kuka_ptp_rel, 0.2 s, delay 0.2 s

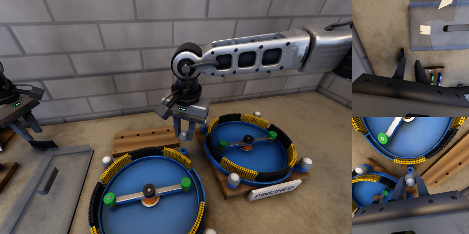R joints 107 32 -105 105 -78 81 -76, 421 -103 135, 0 0 -100, 56 83 0, 28. L joints 102 47 -109 69 -78 84 -87, 536 350 118, -1 0 -100, -96 29 1, 24. Torso joints 411. Base. Camera 124 -17 446, 76 -16 -63, -20 -98 0

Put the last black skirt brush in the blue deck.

R: GRIP(0.0)
L: PTP_REL {A1 -1.30, A2 -0.98, A3 0.15, A4 -2.84, A5 0.15, A6 -0.58, A7 -1.79}
